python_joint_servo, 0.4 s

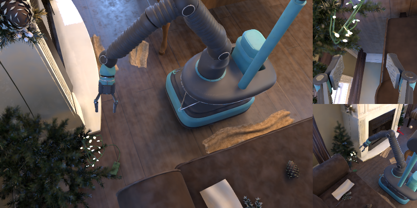R joints 2 30 102 61 45 -124, 686 125 483, 30 61 -73, -95 26 -18, 66. Torso joints 84. Camera 694 669 1532, -20 -42 -89, -94 34 5
arm.servo_j([0.032, 0.531, 1.780, 1.060, 0.791, -2.168])
arm.gripper.move(0.066)
torso.move(0.084)

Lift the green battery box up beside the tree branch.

arm.servo_j([0.015, 0.519, 1.803, 1.026, 0.753, -2.038])
